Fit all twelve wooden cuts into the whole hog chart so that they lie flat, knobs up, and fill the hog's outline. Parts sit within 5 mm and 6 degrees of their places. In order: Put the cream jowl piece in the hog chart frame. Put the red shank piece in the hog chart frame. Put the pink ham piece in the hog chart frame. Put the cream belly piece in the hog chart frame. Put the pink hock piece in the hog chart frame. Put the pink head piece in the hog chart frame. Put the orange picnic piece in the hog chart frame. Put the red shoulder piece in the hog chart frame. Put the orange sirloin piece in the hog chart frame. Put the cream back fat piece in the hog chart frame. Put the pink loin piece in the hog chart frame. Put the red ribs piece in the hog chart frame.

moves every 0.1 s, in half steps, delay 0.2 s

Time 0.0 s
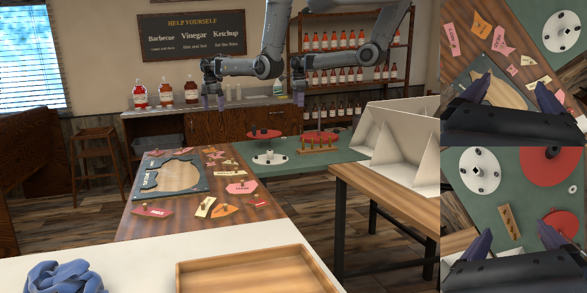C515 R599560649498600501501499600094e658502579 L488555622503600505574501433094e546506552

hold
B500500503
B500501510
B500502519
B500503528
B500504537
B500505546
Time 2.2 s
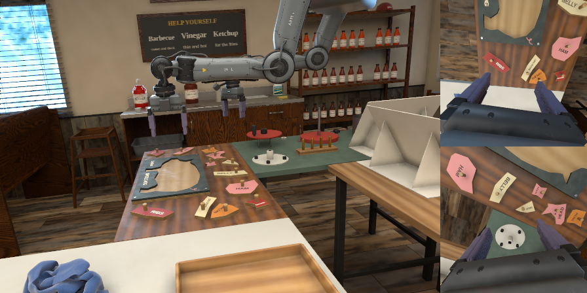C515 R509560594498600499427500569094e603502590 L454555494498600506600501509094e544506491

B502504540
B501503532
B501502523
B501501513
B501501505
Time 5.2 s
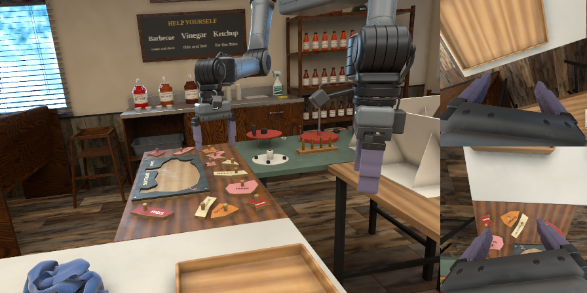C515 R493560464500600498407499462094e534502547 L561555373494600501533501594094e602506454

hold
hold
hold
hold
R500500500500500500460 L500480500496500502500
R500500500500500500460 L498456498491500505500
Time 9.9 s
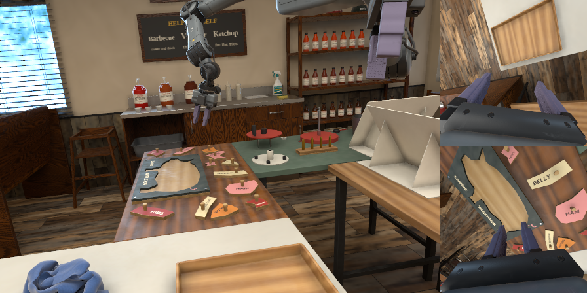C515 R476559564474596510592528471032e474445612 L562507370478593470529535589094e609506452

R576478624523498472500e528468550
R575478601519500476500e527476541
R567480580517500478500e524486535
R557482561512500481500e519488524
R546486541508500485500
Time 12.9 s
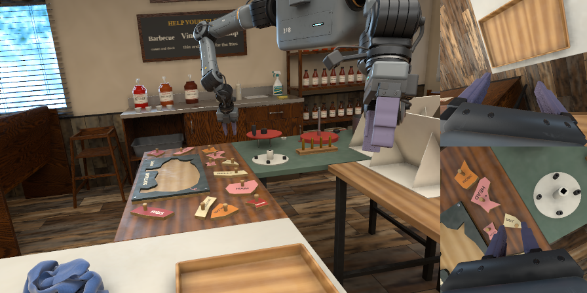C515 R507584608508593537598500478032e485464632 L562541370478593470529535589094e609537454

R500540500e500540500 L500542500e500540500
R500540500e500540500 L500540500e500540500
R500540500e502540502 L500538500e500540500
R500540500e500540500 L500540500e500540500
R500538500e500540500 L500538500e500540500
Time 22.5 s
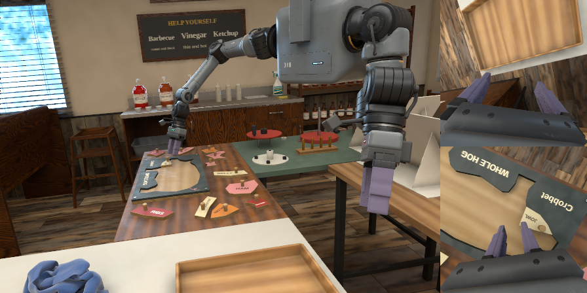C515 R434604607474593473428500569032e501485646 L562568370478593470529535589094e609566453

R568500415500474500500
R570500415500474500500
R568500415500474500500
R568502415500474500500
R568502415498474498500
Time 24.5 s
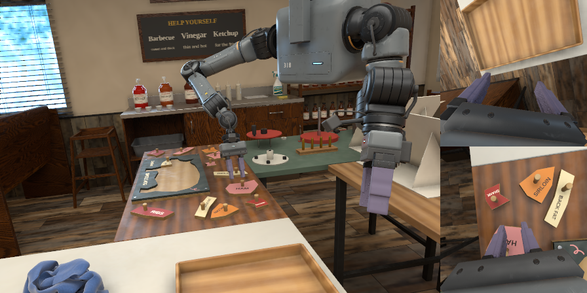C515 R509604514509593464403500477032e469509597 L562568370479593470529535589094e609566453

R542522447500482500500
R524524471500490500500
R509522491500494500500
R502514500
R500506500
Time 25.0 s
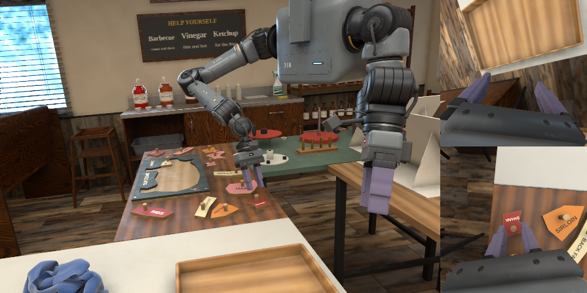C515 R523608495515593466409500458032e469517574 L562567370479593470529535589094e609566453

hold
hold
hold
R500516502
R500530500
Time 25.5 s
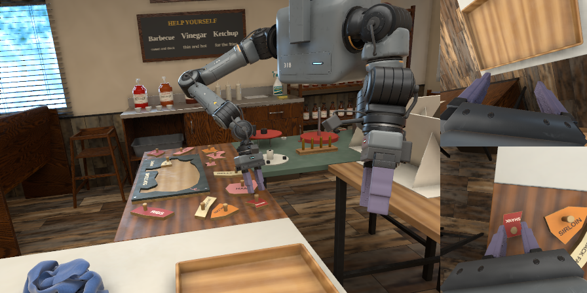C515 R524611494516593467410500457032e469518574 L562568370478593470529535589094e609566453

R502532500
R502526500498500500468
R500516500
R500508500
hold
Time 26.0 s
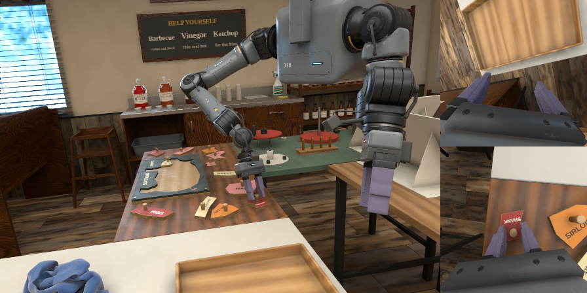C515 R524617495516593466410500457032e471522574 L562567370478593470529535589094e609566453

R500500500
hold
hold
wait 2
R498480500e492484497
R494458501500504500500
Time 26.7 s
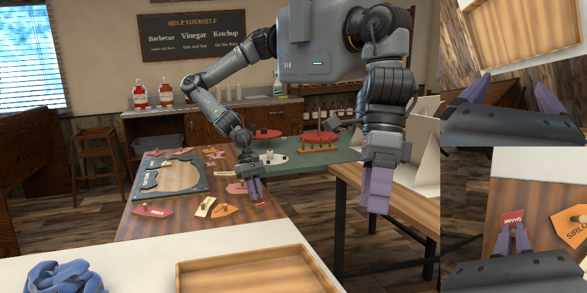C515 R524618495516593466410500457014e471522574 L562568370478593470529535589094e609566453

R471448509500514500500
R450448518500526500500
R437466525502532498500
R433486524500534500500
R431496522500536500500
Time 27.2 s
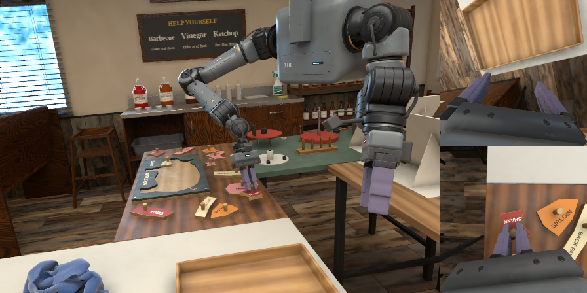C515 R518607497512593464406500467014e468515579 L562567370478593470529535589094e609566453

R431500524500536500500
R429500524500536500500
R431500526500536500500
R431500526500534502500
R429500524500534502500
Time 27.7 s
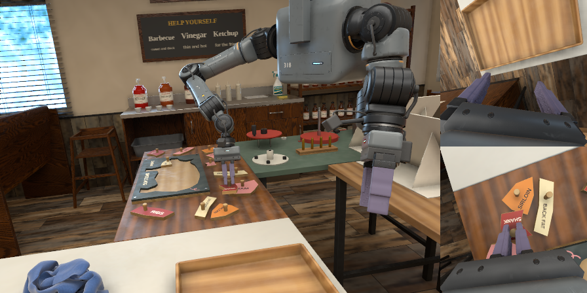C515 R499605504500593462400501501014e469511594 L562568370478593470529535589094e609566453

R429500524500536500500
R431500524500536500500e502484520
R431500524500536500500
R431500524500536500500
R431500526500536500500
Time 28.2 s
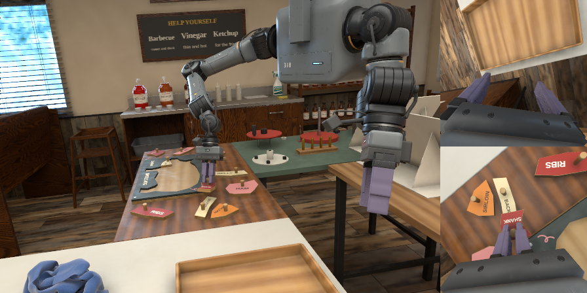C515 R479606511487593465406500535014e470508602 L562568370478593470529535589094e609566453

R431500526500534502500
R431500526500534502500
R429500524500536500500
R429500524502536500500
R431500524502536500500
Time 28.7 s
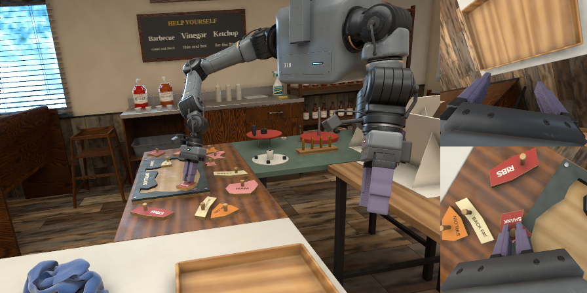C515 R460606519475592471424500565014e471506606 L562568370478593470529535589094e609566453

R433498524500536500500
R433500526500536500500
R431500526500536502500
R431500526500536502500
R431500526500534500500e492496481
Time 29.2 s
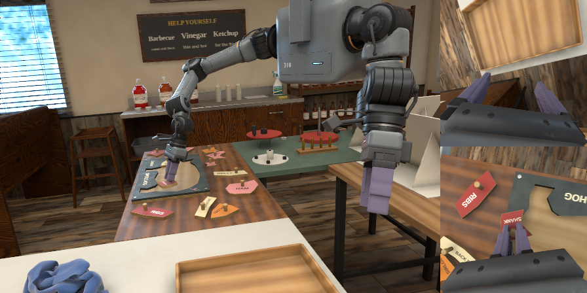C515 R440606526468593481451500587014e471506605 L562568370478593470529535589094e609566453

R435502525500532500500
R443508520500528500500
R460518516502522500500
R479522508502512500500
R494520501
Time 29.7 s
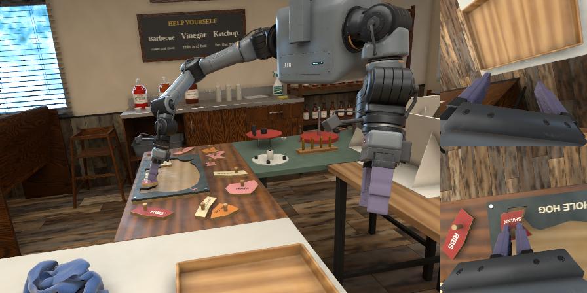C515 R423606533463593491478501598014e469506601 L562567370478593470529535589094e609566453

R500512500
hold
R500502500
hold
hold
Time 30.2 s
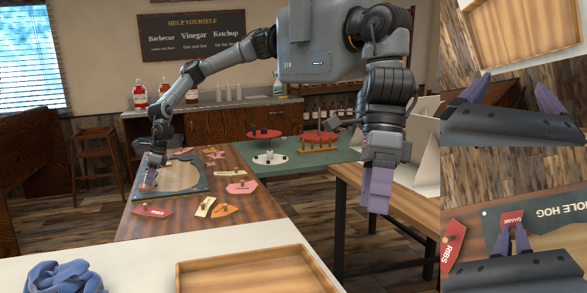C515 R419611534463593495486500599014e469508598 L562568370479593470529535589094e609566453

hold
R500506500
R500512500500502500500
R500512500
R500510500
R500508500
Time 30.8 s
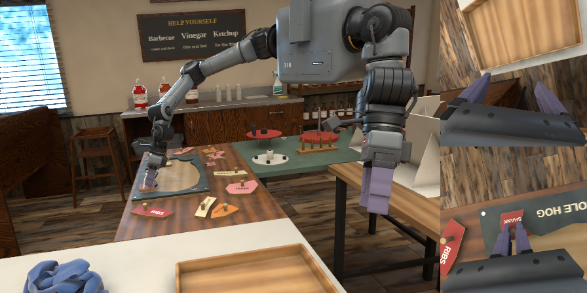C515 R419612534463593495487500599014e469509598 L562568370478593470529535589094e609566453

R500508500
R498506498
R498506498
hold
hold
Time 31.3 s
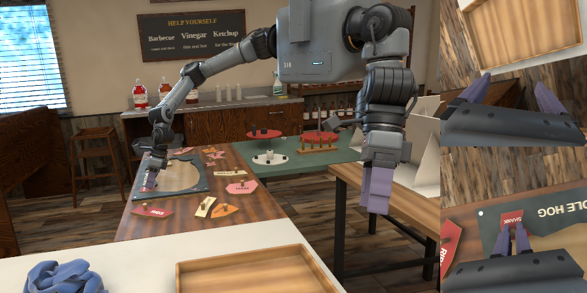C515 R419615534463593495487500599014e469510597 L562568370478593470529535589094e609566453

R498502500500500500518
hold
hold
hold
R500500500
hold
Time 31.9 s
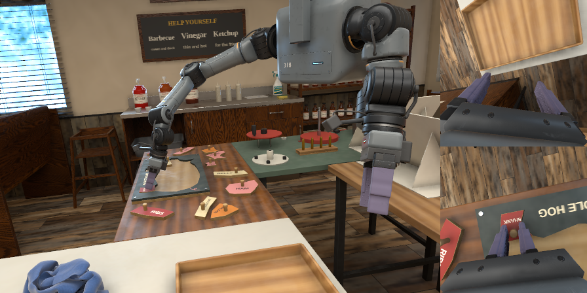C515 R419615534463593495487500599031e469510596 L562568370478593470529535589094e609566453

hold
hold
R500480500500494500500
R506458499500488500500
R532450500500480500500
R564456499500472500500
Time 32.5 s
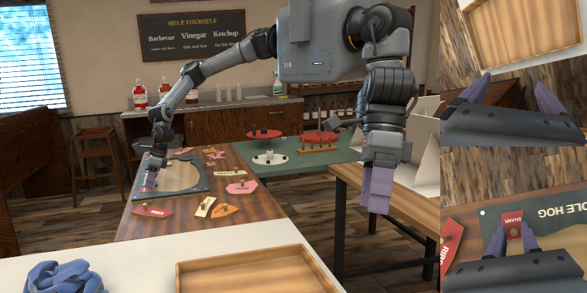C515 R419612534463593494484500599032e469509597 L562567370479593470529535589094e609566453

R589474498500466500500
R597492497500464500500
R601500498500464498500
R599500497498464498500
R601502500498464500500e515492530
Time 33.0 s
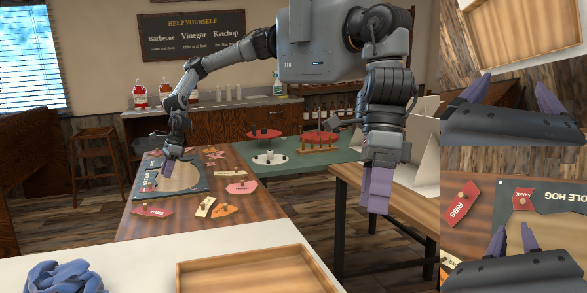C515 R440604533466593484455499590032e472504610 L562568370478593470529535589094e609566453

R601502500500464500500
R599500497500464500500
R601502498500464498500
R601502500500466498500
R601500498500466500500
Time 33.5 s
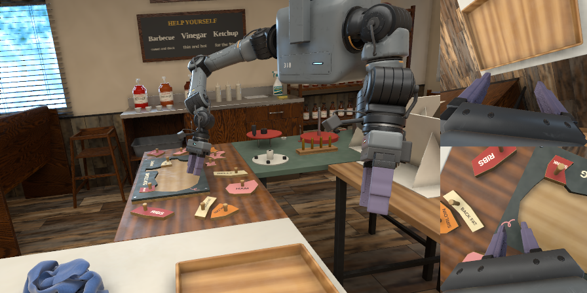C515 R468604532474593473427500569032e476503618 L562567370478593470529535589094e609567453

R601500498500464500500
R599500497498464500500
R599502499498464500500
R597506499500466498500e501518490
R581514497500470498500e498520486
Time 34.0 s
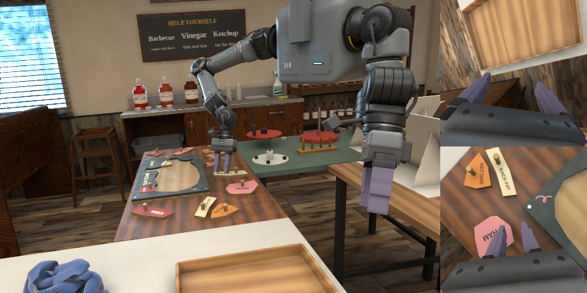C515 R494604531484593466410500543032e479506621 L562567370478593470529535589094e609566453

R559522497500476500500
R534526502500486500500
R514522502500492500500
R502514500
hold
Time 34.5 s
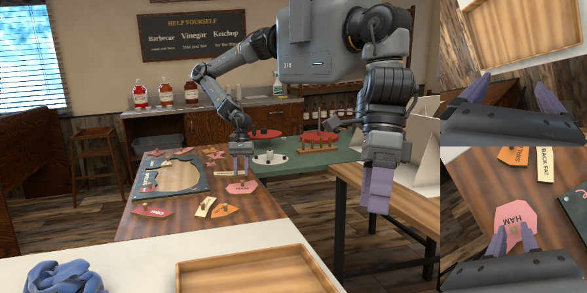C515 R513609531493593464402500519032e480511618 L562568370479593470529535589094e609567453

R500502500
hold
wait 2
R500516500
R500530500
R502532500
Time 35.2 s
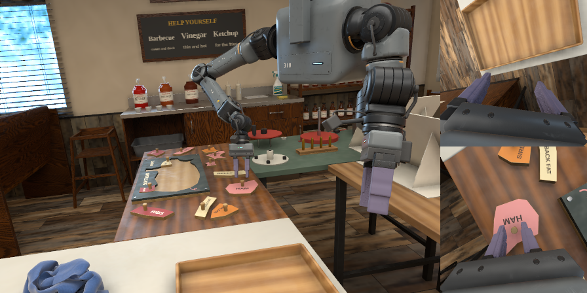C515 R513611531493593463402500518032e480512618 L562568370478593470529535589094e609567453

R500526500498500500468
R500516500
R500506500
R500502500
hold
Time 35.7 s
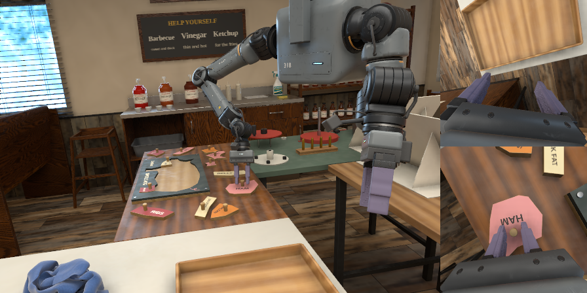C515 R513618531494593463402500518032e480516616 L562568370478593470529535589094e609567453

hold
hold
hold
hold
R498480500
R494458501500502500500
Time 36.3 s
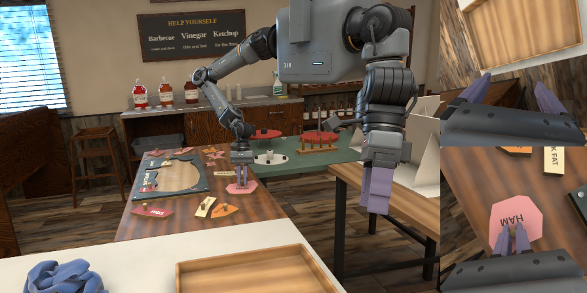C515 R513618531494593463402500518015e480516616 L562568370478593470529535589094e609567453

R471446503500514500500
R449448506500526500500
R437464507500532500500
R435484509500536500500
R433496508500536500500
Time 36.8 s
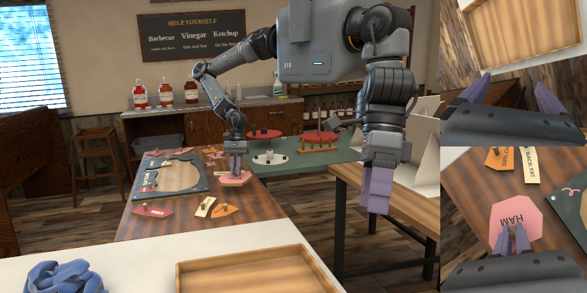C515 R506607532489593464405500531015e480509621 L562568370478593470529535589094e609567453

R431498508500536500500
R431500508500536500500
R433500508500536500500e491488493
R433500508500536500500
R433498508500534502500
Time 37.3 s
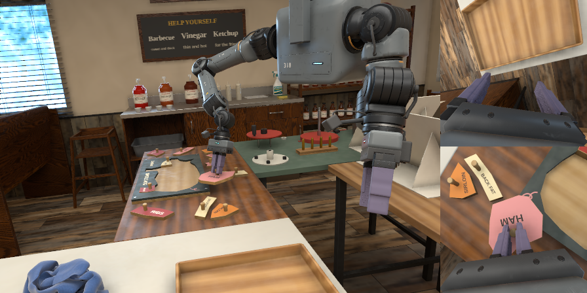C515 R487606535477593470422501562015e480505623 L562568370478593470529535589094e609567453

R433500508500534502500
R433500508500536500500
R433498508500536500500
R432498510500536500500
R432500510500536500500
